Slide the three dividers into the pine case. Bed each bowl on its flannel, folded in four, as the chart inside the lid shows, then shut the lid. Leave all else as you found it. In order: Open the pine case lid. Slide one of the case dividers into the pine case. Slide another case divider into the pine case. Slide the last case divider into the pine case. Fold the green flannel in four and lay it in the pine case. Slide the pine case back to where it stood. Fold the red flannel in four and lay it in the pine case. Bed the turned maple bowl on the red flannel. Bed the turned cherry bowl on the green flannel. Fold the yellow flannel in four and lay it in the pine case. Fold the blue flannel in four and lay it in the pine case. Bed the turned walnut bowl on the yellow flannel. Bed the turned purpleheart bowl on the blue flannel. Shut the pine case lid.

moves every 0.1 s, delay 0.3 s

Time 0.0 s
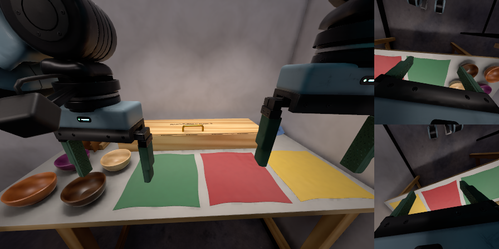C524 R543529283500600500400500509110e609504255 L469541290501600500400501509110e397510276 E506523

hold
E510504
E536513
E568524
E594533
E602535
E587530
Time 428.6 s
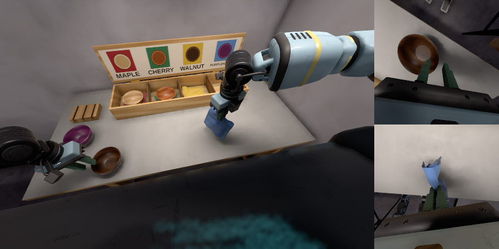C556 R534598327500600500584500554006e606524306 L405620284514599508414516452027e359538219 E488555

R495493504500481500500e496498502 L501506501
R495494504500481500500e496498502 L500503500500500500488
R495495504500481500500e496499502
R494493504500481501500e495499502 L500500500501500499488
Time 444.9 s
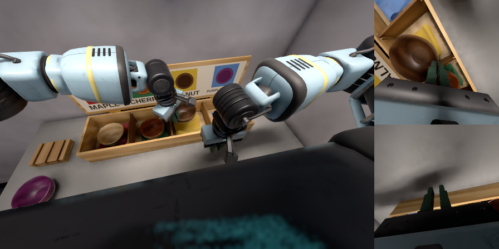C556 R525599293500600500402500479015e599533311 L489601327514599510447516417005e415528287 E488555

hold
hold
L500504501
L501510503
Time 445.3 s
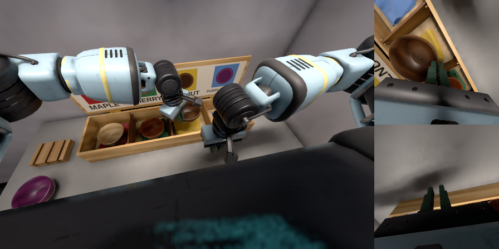C556 R525599293500600500402500479015e599533311 L493602328514599510447516417005e419530289 E488555

L502517504
L502521504
L501523502e506511502
L501524501e507511502
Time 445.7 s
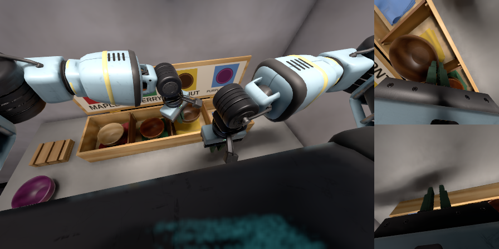C556 R525599293500600500402500479015e599533311 L493605329514599510447516417005e420531289 E488555

L501523501
L500520500
L500515500
L500512500
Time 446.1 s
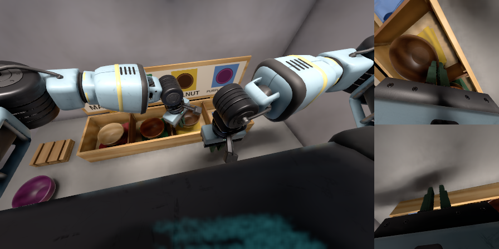C556 R525599293500600500402500479015e599533311 L494616330514599510447516417005e422536290 E488555

L500508500
L500505500
L500503500
hold
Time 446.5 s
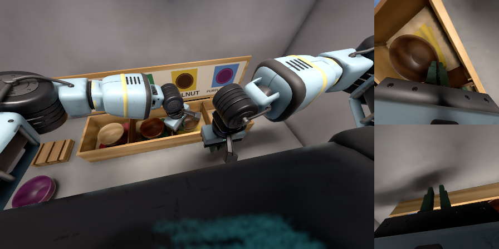C556 R525599293500600500402500479015e599533311 L493622330514599510447516417005e423541291 E488555

hold
L500501500
L500502500500500500510
L500501500500500500505
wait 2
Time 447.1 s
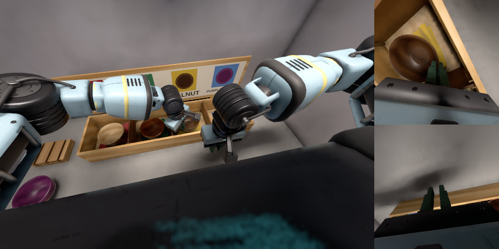C556 R525599293500600500402500479015e599533311 L493623330514599510447516417005e423542291 E488555

L500500500500500500512
hold
hold
hold
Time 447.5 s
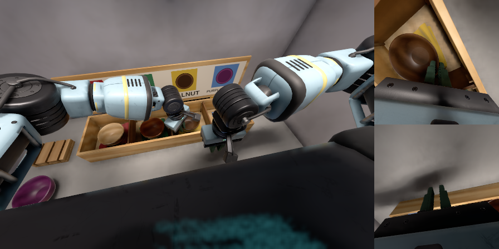C556 R525599293500600500402500479015e599533311 L493624330514599510447516417009e423542290 E488555

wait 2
L500499500
L499494499
L498488499
L497479498
L496473497e493481499
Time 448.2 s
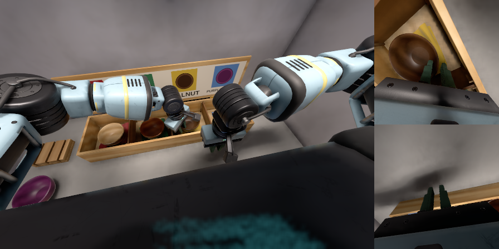C556 R525599293500600500402500479015e599533311 L493624330514599510447516417021e423542290 E488555

L496474498e494481498
L495478497
L489478494
L483481490
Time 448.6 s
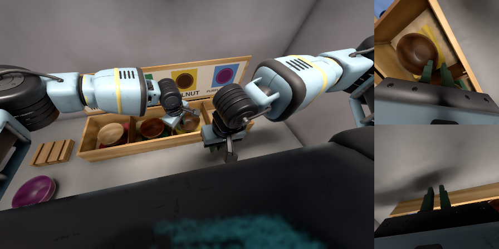C556 R525599293500600500402500479015e599533311 L492615329514598511447516417021e421537290 E488555

L487487493
L495495498
hold
L501500501
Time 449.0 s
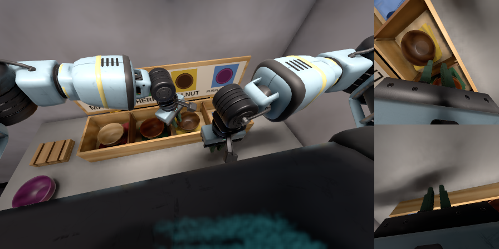C556 R525599293500600500402500479015e599533311 L488606327514598511447516417021e414531288 E488555

hold
hold
L491499495
L480498489500500500503
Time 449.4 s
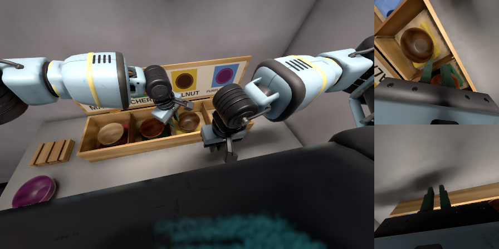C556 R525599293500600500402500479015e599533311 L486604326514599510447516417021e413530287 E488555

L467497483e469492486
L459496478e462491480
L456496476e459493475
L456495476
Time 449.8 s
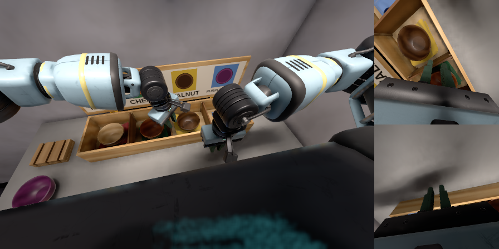C556 R525599293500600500402500479015e599533311 L482604324514599510447516417024e409530285 E488555

L456497476
L455497477499500501503
L456497477499501501500e466498465
L456498477500502500500e466499460
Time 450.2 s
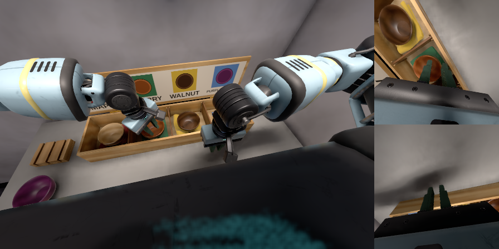C556 R525599293500600500402500479015e599533311 L464602314514598511447517417024e391526275 E488555

L456499477500504500500e468503457
L455501477500507501500e470507454
L456502478501509501500e474507452
L456503478501509501500e478508451
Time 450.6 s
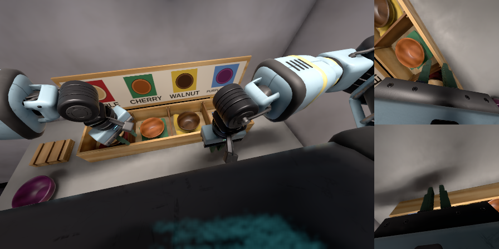C556 R525599293500600500402500479015e599533311 L445601303514598510446516418027e375526258 E488555

L456503478500508501500
L456503478500508501503
L455503478501508501500
L455503478501508501500
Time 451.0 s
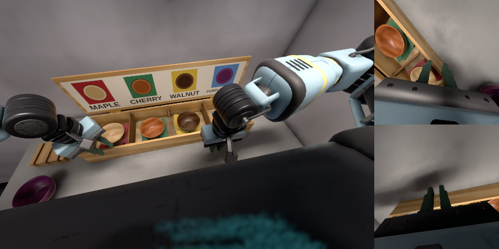C556 R525599293500600500402500479015e599533311 L425602293514598510436517425027e363529236 E488555

L455503478501509501500
L456503478500509501500
L456503478500509501500
L455503478501508501500
